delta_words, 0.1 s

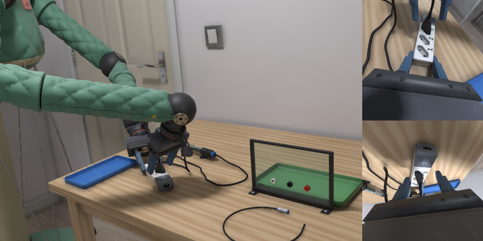R -105 434 1092, -36 86 36, -71 0 -71, 64. L -141 476 1187, 27 55 -79, -94 0 -33, 45. Camera 494, -3 27 96, 99 10 0

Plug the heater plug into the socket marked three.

R right 2 up 1 near 9 cw 9 L right 0 tipaway 0 close 10
